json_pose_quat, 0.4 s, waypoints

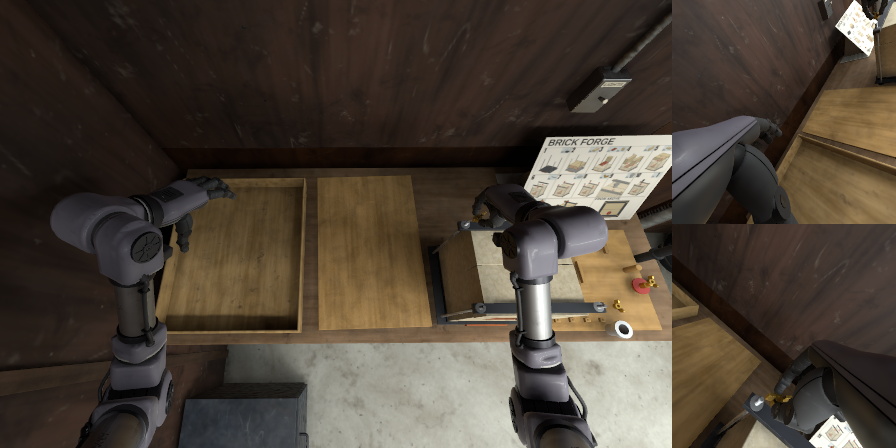R 479 -333 317, 3 0 -100, 99 11 3, 3, tips 14 34 124, 21 59 126, 5 45 63, -12 43 56, -28 40 51. L 451 270 361, 0 0 -100, -86 50 0, 96, tips 15 25 117, 27 -118 116, 5 -119 117, -17 -119 114, -42 -113 95. Base. Head 0 68. Camera 216 0 934, 37 0 -93, 0 -100 0
{"right": {"position": [0.479, -0.333, 0.317], "rotation": [0.012, 0.666, 0.746, 0.012], "gripper": 0.003, "thumb": [0.014, 0.034, 0.124], "index": [0.021, 0.059, 0.126], "middle": [0.005, 0.045, 0.063], "ring": [-0.012, 0.043, 0.056], "little": [-0.028, 0.040, 0.051]}, "left": {"position": [0.451, 0.270, 0.361], "rotation": [0.002, -0.499, 0.867, 0.001], "gripper": 0.096, "thumb": [0.015, 0.025, 0.117], "index": [0.027, -0.118, 0.116], "middle": [0.005, -0.119, 0.117], "ring": [-0.017, -0.119, 0.114], "little": [-0.042, -0.113, 0.095]}, "base": [0.000, 0.000, 0.000], "head": [-0.001, 1.195]}

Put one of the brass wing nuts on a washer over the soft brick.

{"right": {"position": [0.477, -0.324, 0.314], "gripper": 0.000, "thumb": [0.018, 0.045, 0.121], "index": [0.021, 0.047, 0.122], "middle": [0.005, 0.044, 0.064], "little": [-0.027, 0.040, 0.051]}, "left": {"position": [0.450, 0.270, 0.361], "index": [0.028, -0.119, 0.116], "middle": [0.005, -0.120, 0.118], "little": [-0.042, -0.114, 0.094]}}
